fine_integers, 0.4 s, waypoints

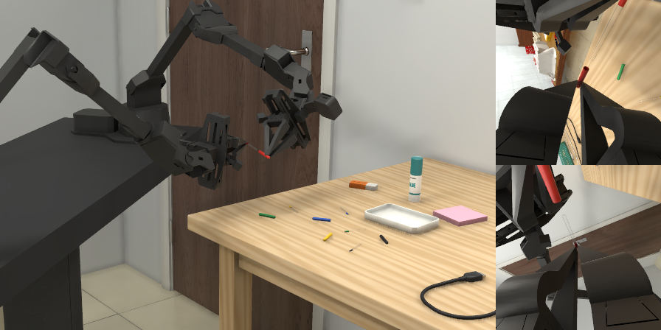R 425 87 132, 30 95 -2, -13 2 -99, 2. L 500 47 130, -14 -81 -57, 32 50 -80, 5. Camera 861 -1506 548, -24 93 -27, 97 26 1
42504,8743,13237,-15552,3442,-1336,214,50002,4689,12989,5595,26994,-14491,530

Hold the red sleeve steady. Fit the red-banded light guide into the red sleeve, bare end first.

42747,8443,13130,-15580,3439,-1336,0,49976,4668,13005,6025,26778,-14425,113
